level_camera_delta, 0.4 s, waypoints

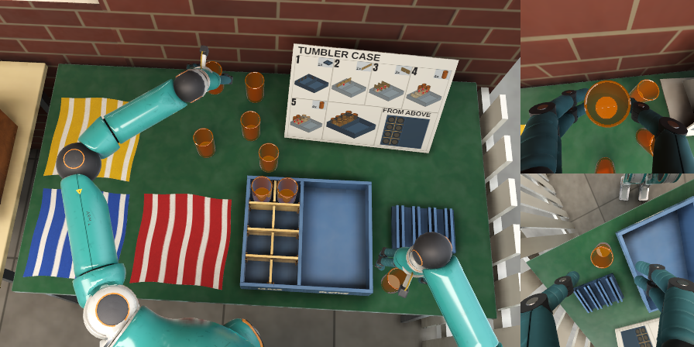R 322 1271 211, 0 100 0, -91 0 42, 79, tips 0 -49 145, 12 47 147, -12 47 147. L -142 1281 744, 13 79 60, 98 1 -22, 47, tips 0 32 145, 12 -31 146, -12 -32 146. Base. Camera 1461, -1 94 34, 100 1 0

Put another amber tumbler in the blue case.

R500500500500500500501t500500500i500500500m500500500 L515471416499513500485t500483495i500513497m500513497 B500500500
